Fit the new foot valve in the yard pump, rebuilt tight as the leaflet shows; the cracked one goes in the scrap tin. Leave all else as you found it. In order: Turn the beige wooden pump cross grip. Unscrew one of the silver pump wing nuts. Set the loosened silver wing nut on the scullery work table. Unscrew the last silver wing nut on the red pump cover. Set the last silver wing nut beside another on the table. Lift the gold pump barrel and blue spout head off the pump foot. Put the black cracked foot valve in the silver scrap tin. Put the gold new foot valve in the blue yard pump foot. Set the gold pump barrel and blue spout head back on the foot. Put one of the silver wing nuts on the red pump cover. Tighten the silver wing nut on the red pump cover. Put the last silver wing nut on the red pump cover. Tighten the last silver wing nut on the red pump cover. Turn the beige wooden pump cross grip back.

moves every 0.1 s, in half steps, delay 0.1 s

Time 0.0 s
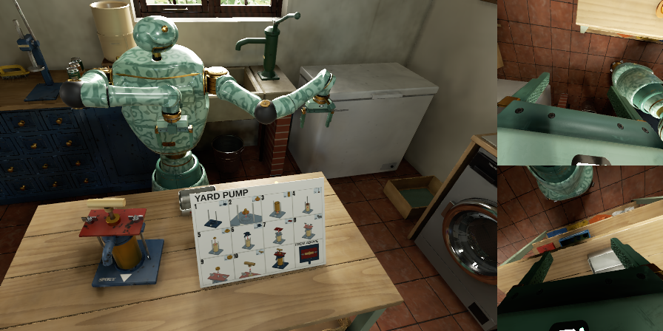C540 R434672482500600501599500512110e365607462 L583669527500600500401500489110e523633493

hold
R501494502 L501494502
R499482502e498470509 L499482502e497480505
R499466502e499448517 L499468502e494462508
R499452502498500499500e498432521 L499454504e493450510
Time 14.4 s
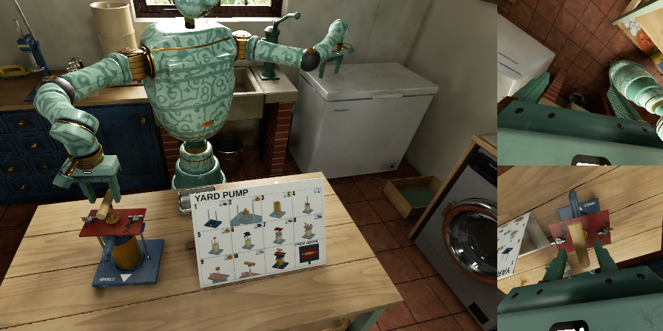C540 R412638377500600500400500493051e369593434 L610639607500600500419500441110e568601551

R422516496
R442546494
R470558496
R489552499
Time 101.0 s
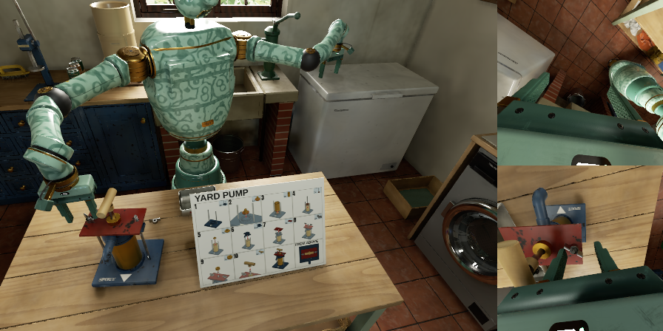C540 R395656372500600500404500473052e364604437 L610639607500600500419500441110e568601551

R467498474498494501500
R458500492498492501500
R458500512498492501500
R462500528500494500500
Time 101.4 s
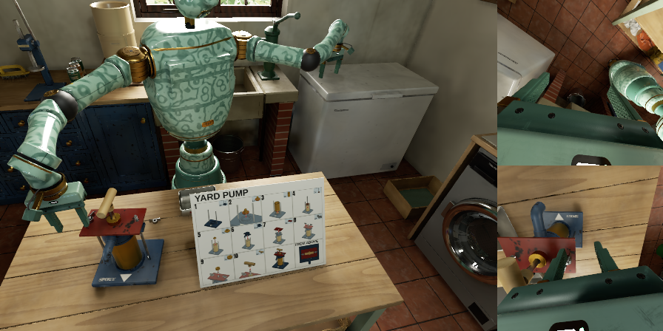C540 R389656368501600500405501468052e363604437 L610639607500600500419499441110e568601551

R474500541500494500500
R489500547500492500500
R507498546501492502500
R523498535502492499500
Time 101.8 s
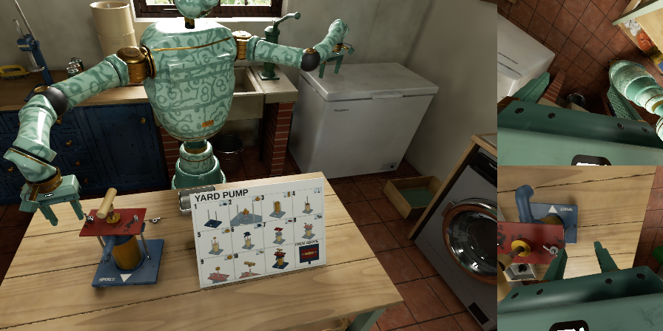C540 R385657376500600499407500463051e354603443 L610638607500600500419500441110e568601551

R536500516502492499500
R543500498502492499500
R542500479500492500500
R535500465500492500500
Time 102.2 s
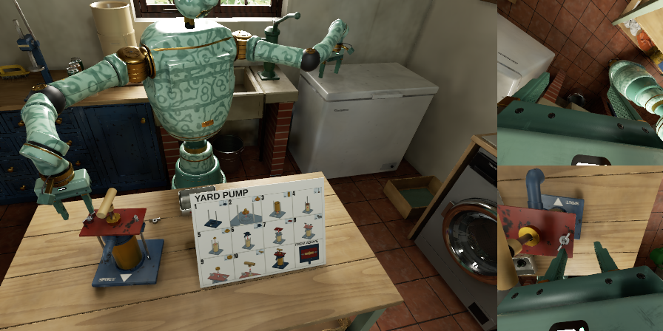C540 R392657378500600500409500458051e357604440 L610638607500600500419500441110e568601551

R520498455500492500500
R506500450499492498500
R486500460500494500500
R473500472498494501500
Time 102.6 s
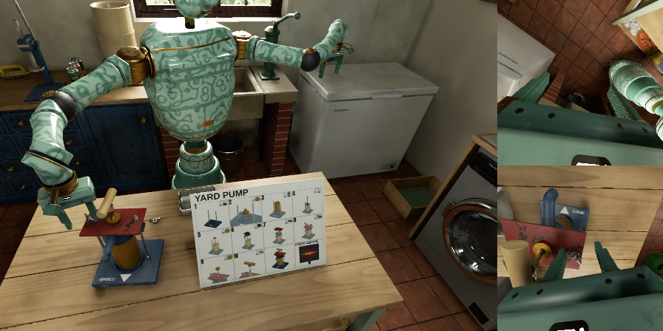C540 R395657369501600501412501453052e368605435 L610639607500600500419499441110e568601551

R462500490498494501500
R456500507498492501500
R459500523498492501500
R469500536498492501500
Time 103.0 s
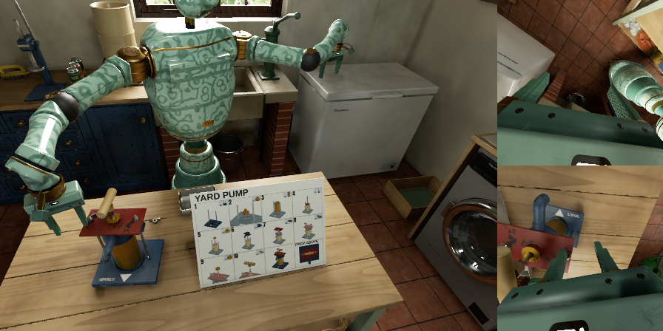C540 R388657368501600500414500449052e363605437 L610639607500600500419499441110e568601551

R484500546501492502500
R501498548502492499500
R521498536502492499500
R533500520502494499500
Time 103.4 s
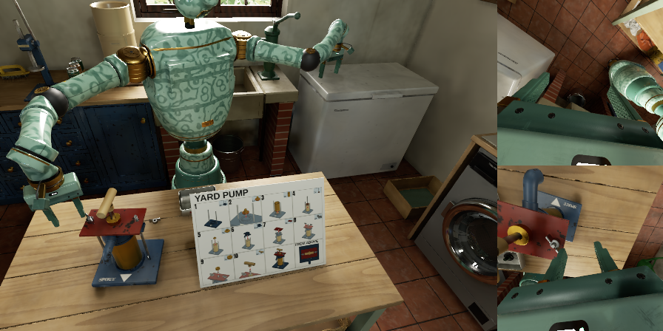C540 R386657376500600499417500444051e355604442 L610638607500600500419500441110e568601551

R544500502502492499500
R545500485500492500500
R538498468500492500500
R529498456500492500500e558502470
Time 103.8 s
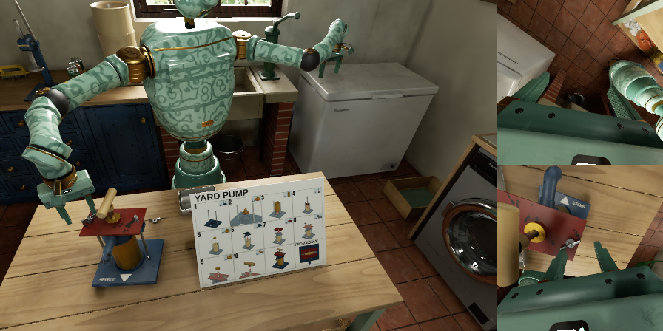C540 R393657376500600500420500440051e359605440 L610639607500600500419500441110e568601551

R511500453499492498500e553496474
R491500457500494500500
R473500471498494501500
R463500486498494501500
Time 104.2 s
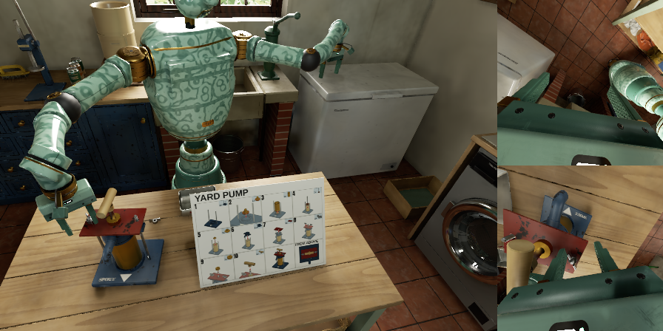C540 R395657367500600501423501436052e371605434 L610639607500600500419499441110e568601551

R456500505498494501500
R456500521498492501500
R465500535498492501500
R475500543500492500500
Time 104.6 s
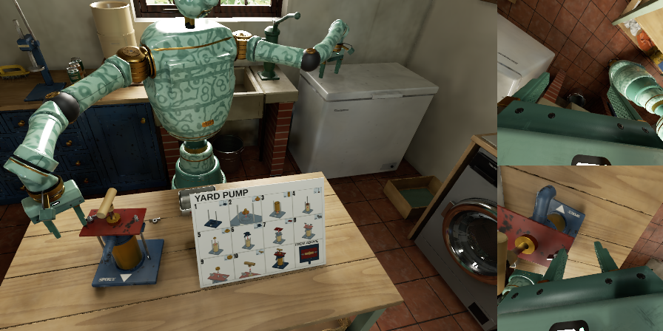C540 R388657368500600500427500432052e362605438 L610639607500600500419499441110e568601551

R498498542500492500500
R519498536502492499500
R536498523502492501500
R541498511502492499500
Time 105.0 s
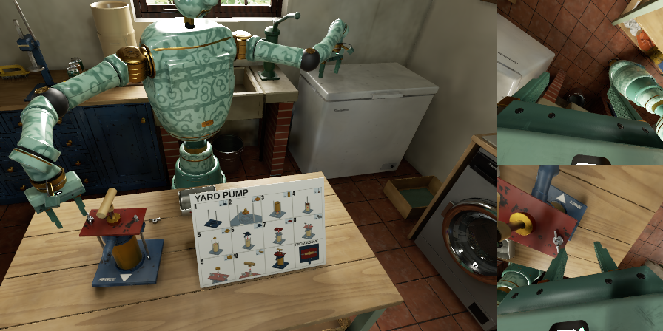C540 R388657376500600500430500428051e357605441 L610638607500600500419500441110e568601551

R538498510
R529500514
R523504506500500500500
R517508493
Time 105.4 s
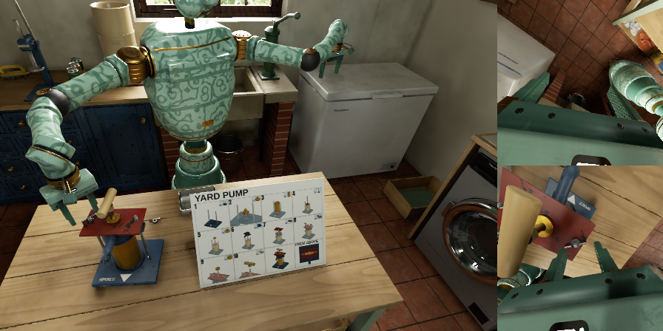C540 R395657378501600500433500426052e358605440 L610639607500600500419500441110e568601551

R512506490
hold
hold
R498498501500500500460
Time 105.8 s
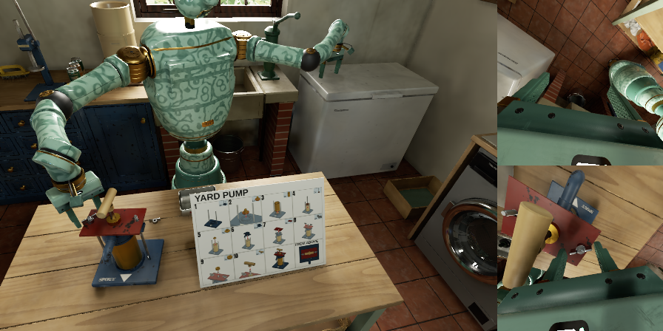C540 R397658376500600500433500426052e361606439 L610639607500600500419500441110e568601551

R498498501500500500460
R500500500500500500460
hold
R501498502500504500500
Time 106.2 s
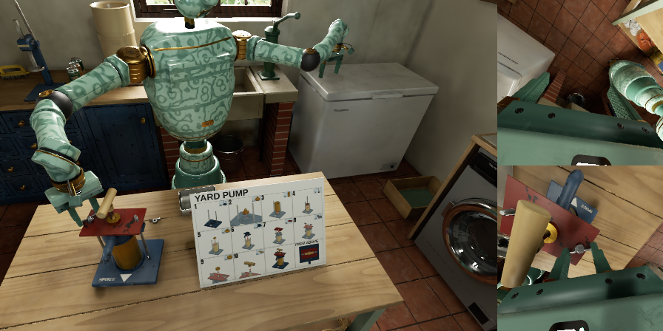C540 R397658376500600500432500426039e361606439 L610639607500600500419500441110e568601551

R502498499500528500500
R502498499500554500500
R500498500502566499500
R500498500502570499500
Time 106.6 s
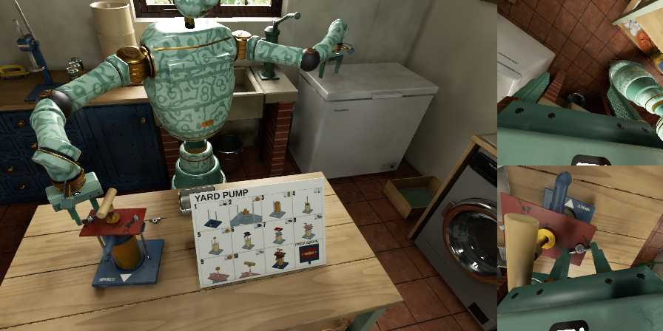C540 R397658376500600500413500450039e361606439 L610639607500600500419500441110e568601551

R500498500501572498500
R500498500501566498500
R500498500501542498500
hold
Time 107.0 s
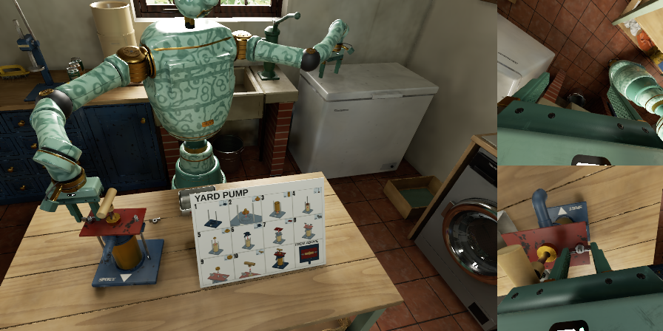C540 R397658376499600500400499490039e361605439 L610639607500600500419500441110e568601551

R500498500499504498500
hold
hold
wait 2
R499498498501500498516
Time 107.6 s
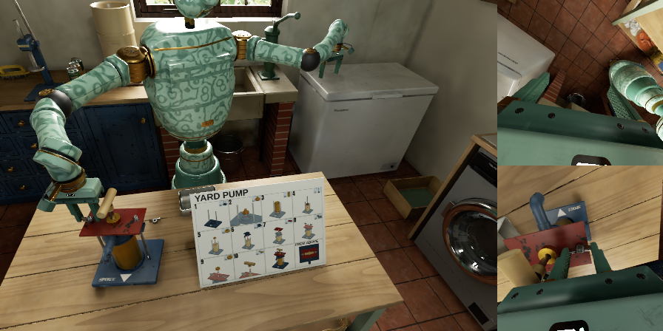C540 R397658376499600500400499492039e361605439 L610639607500600500419500441110e568601551

R499494498501500496500
R494466500
R486438510499498498500
R476438538500492500500
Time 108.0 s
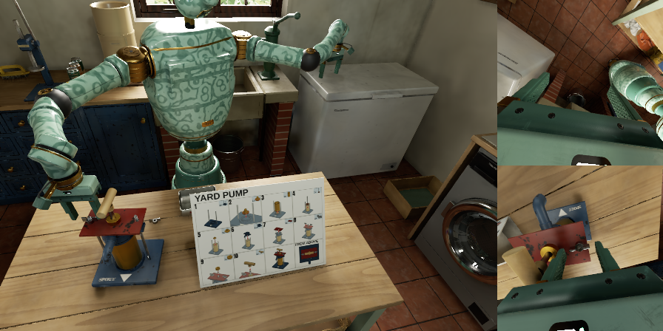C540 R396652377501600500400501491055e359603439 L610639606500600500419500441110e568601551

R468460570500490500500
R478490590500488500500
R496516601502488499506
R517538599502488501500
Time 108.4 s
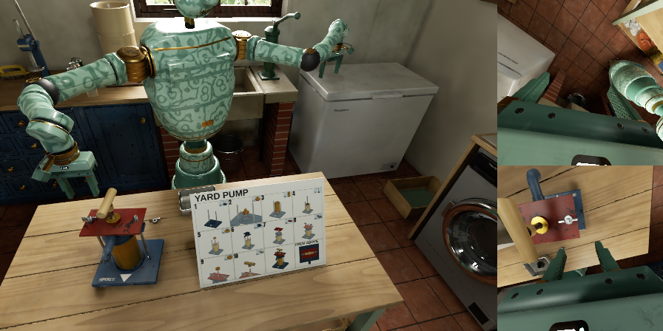C540 R392648393501600499401501484061e346599449 L610638607500600500419500441110e568601551

R528550594502488501500
R533562584502488499500
R537570577502486499500
R544578566502486499500
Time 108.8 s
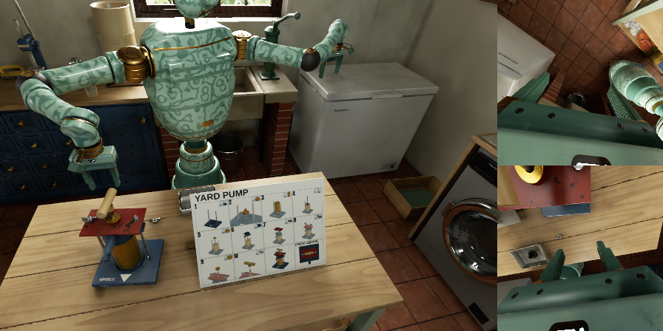C540 R397658409501600499403500476061e341598454 L610639607500600500419500441110e568601551

R548584557502488499500
R550588544502492499500
R551590533
R552592522e540536467
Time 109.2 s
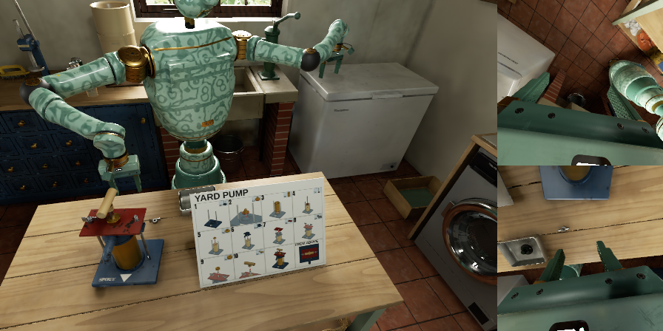C540 R409678420500600501405501469061e345604450 L610639607500600500419500441110e568601551

R550592513
R547584503
R539578499
R527564494
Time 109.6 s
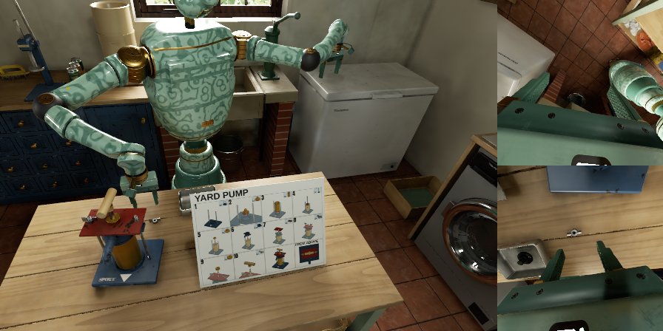C540 R418696422500600501405501469061e355613443 L610639607500600500419500441110e568601551

R517548493
R507526496
R502508499
hold
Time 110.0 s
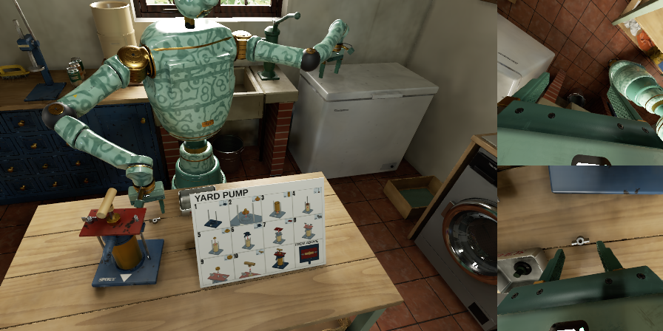C540 R421703421501600501405501469061e358617442 L610639607500600500419500441110e568601551

hold
hold
hold
R500500500
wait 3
R500522500498498501500
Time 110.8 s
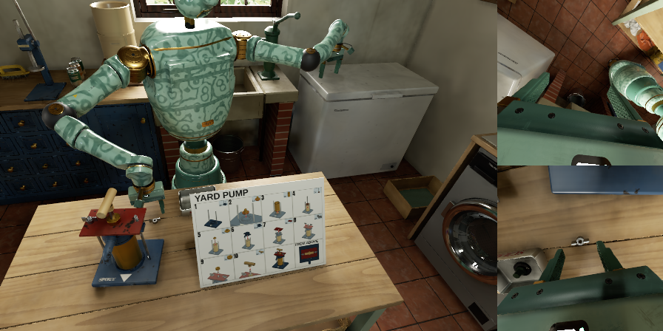C540 R421703421501600501405501469061e358617442 L610639607500600500419500441110e568601551

R499544498499498502500
R499548498
R500536500
R500518500
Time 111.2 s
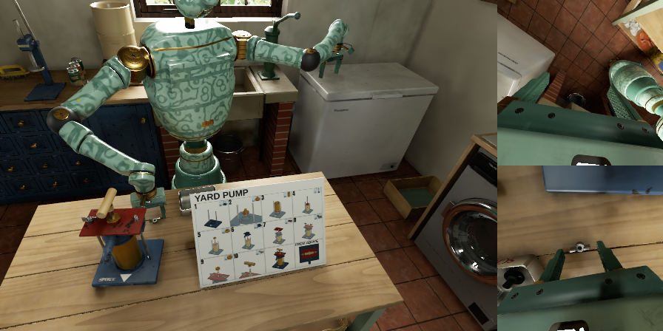C540 R421711421500600500405500468061e361621442 L610639607500600500419500441110e568601551

hold
hold
R501500502498500501460
R500500500498500501460
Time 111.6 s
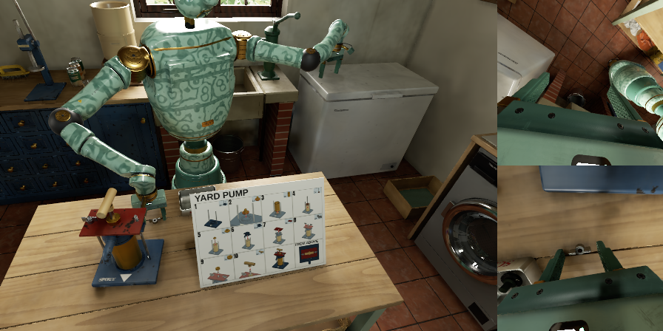C540 R421712421500600500405500468040e362621442 L610639607500600500419500441110e568601551

R498500501500500500460
hold
hold
hold
R500470500
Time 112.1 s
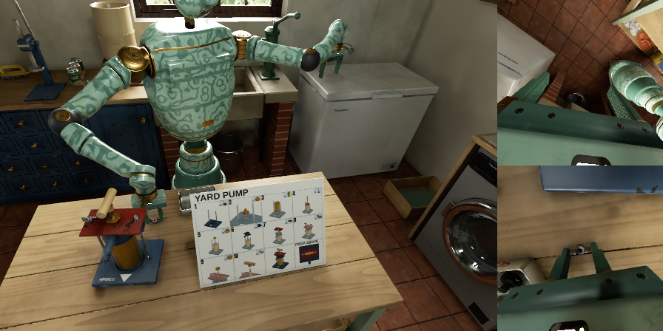C540 R421712421500600500405500468039e362621442 L610639607500600500419500441110e568601551

R500438500
R504412499
R505400494500496500500
R509394487502492499500
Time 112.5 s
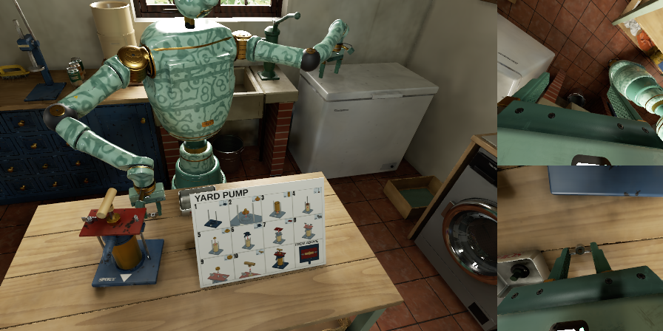C540 R421699420500600499405500468039e357615442 L610639607500600500419500441110e568601551

R512394478502488499500
R515398466500488500500
R517400458500486500500
R518406449501486502500
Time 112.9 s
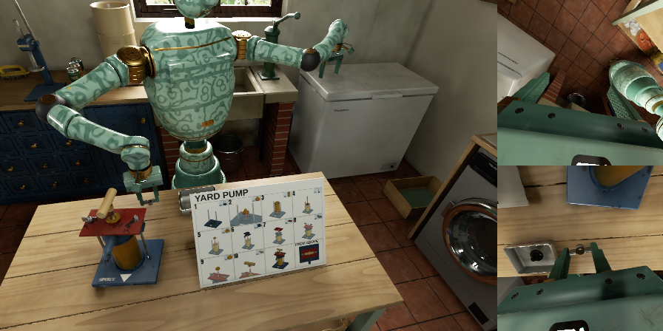C540 R423678415500600499408500461039e358609441 L610639607500600500419500441110e568601551

R518410441501486502500e533474478
R517418430500486500500
R517422424499486498500
R516430420500486500500
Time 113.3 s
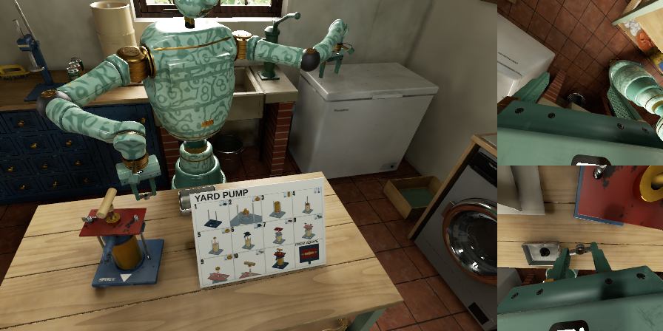C540 R427662403500600500412500453039e363605437 L610639607500600500419500441110e568601551

R516436418498488501500
R512448421498488501500
R504460430498490501500
R493478448498492501500
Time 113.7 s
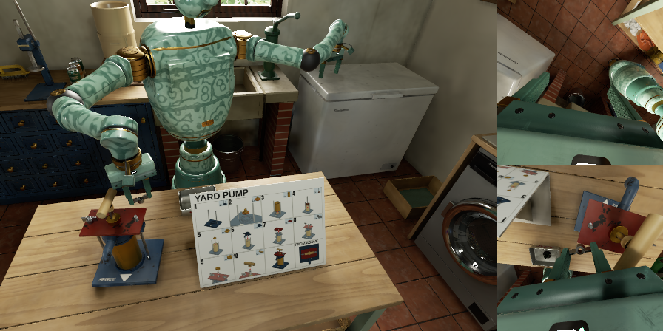C540 R430648385500600501417500444039e377601432 L610639607500600500419500441110e568601551

R486490467
R487498485
R493500496
hold
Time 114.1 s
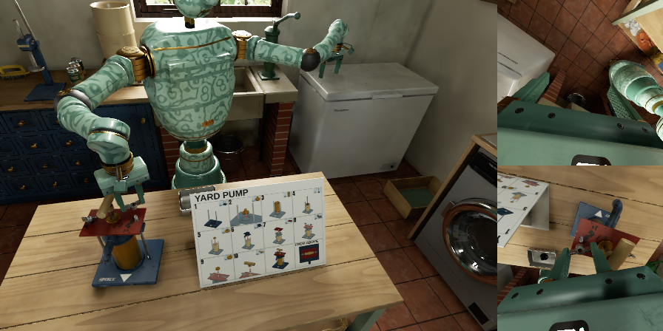C540 R428646378500600500419500441039e379601431 L610639607500600500419500441110e568601551

hold
R500500500
hold
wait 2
R500514500
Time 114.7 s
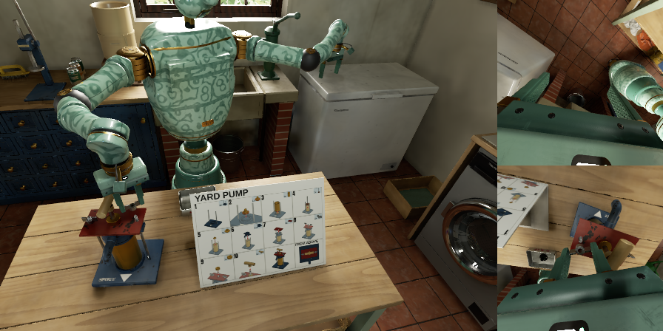C540 R428646378500600500419500442039e379601431 L610639607500600500419500441110e568601551

R499528498
R499534498
R499528498
R498522501
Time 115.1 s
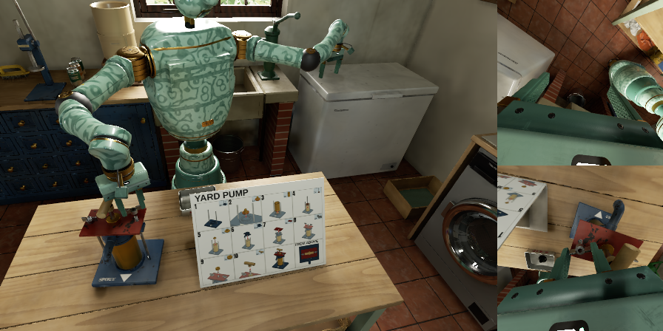C540 R428652378500600500419500442039e380603431 L610639607500600500419500441110e568601551

R498520501
R498524501
R500526500499506498500
R500518500500532500500
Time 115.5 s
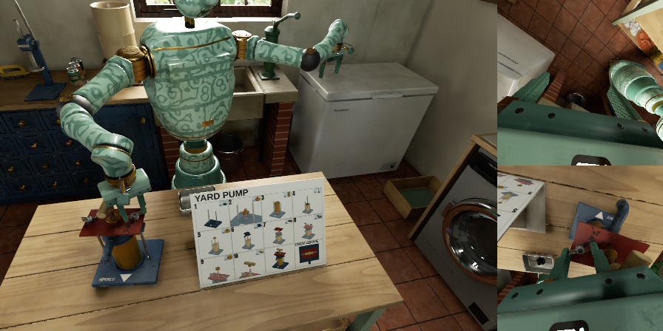C540 R428657378500600500419500442039e379606431 L610639607500600500419499441110e568601551

R500506500500564500500
R500504500500580500500
R500504500502578499500e498486499
R500502500502552499500
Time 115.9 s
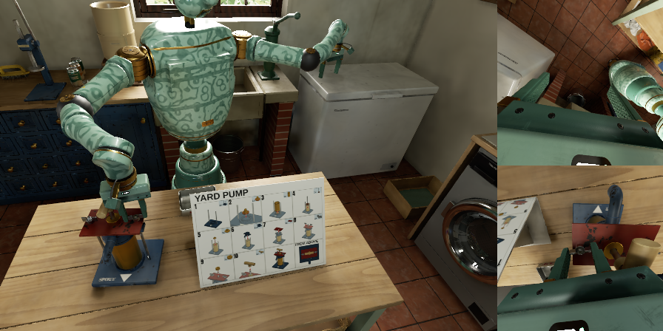C540 R428658378500600499402500482039e379604431 L610639607500600500419499441110e568601551

R500504500500520500513
R500502500500504500500
R500502500
hold
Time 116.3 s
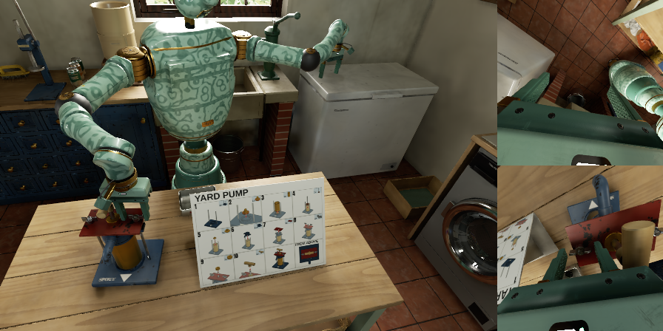C540 R428658378499600499400499497052e379604431 L610639607500600500419500441110e568601551

hold
hold
hold
R501494483
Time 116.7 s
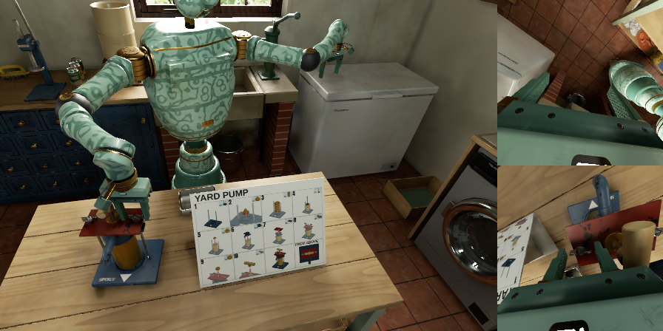C540 R428658378500600499400500497052e379604431 L610639607500600500419500441110e568601551

R504488470
R515490475
R523496493
R512498519500498500500
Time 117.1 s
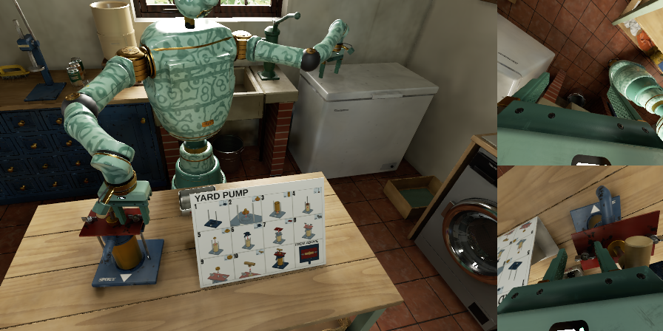C540 R431657374500600500400500497052e385603430 L610639607500600500419500441110e568601551

R497498538500494500500
R494500550500492500500
R505500553500492500500
R521500544500494500500
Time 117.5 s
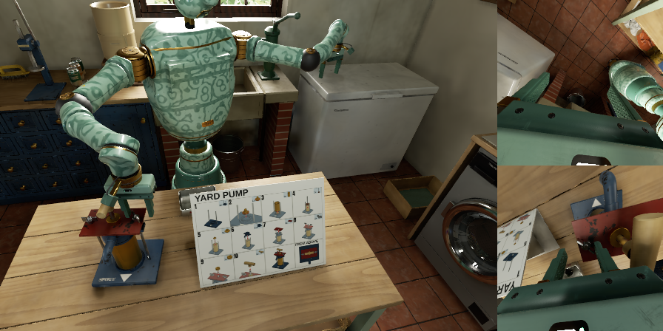C540 R431657382500600499400500492052e378603432 L610638607500600500419500441110e568601551

R535500527502494499500
R539500505502492499500
R538500487502492499500
R531498470500492500500
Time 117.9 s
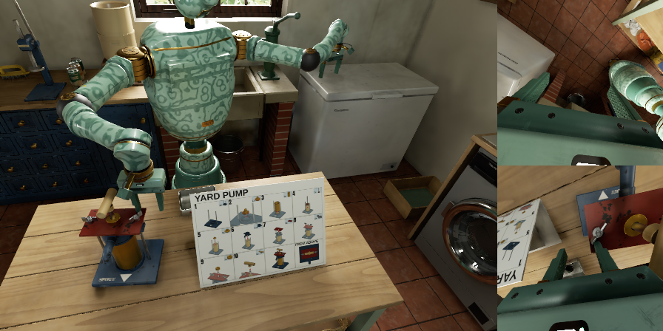C540 R437657385499600499401499488052e380604431 L610639607500600500419500441110e568601551

R519498459499492498500
R501500454499492498500
R486500458500494500500
R471500471498494501500
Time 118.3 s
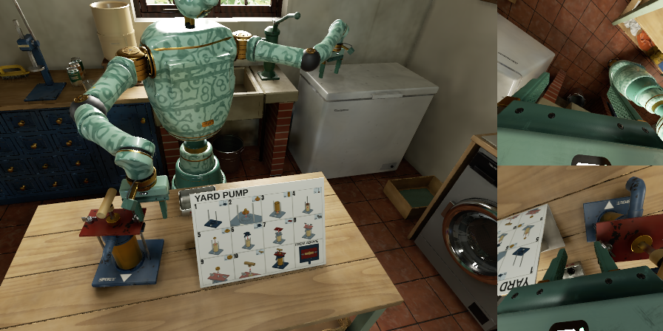C540 R440657376500600501402500482051e391604429 L610639607500600500419500441110e568601551

R463500486498492501500
R458500506498492501500
R459500524498492501500
R468500541498492501500
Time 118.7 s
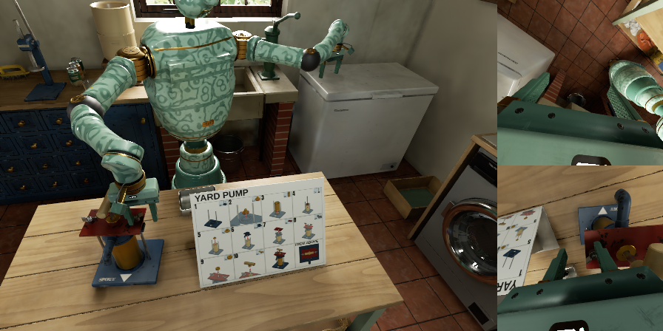C540 R433657376500600499403500477051e384605430 L610639607500600500419499441110e568601551

R481500549500494500500
R501500552502494499500
R517498545502492499500
R531500528502492499500
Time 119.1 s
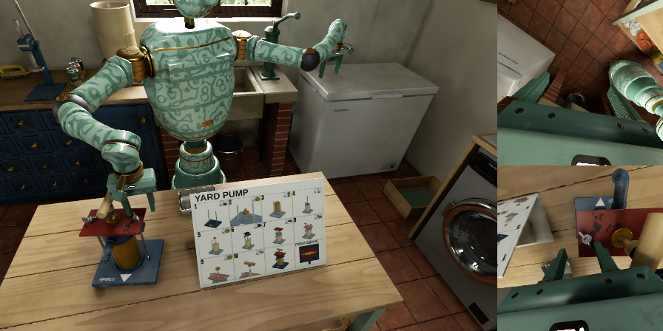C540 R432657385500600499404500472052e376605432 L610638607500600500419500441110e568601551

R539500512502492499500
R539500491500494500500
R534498473500494500500
R524498460500492500500
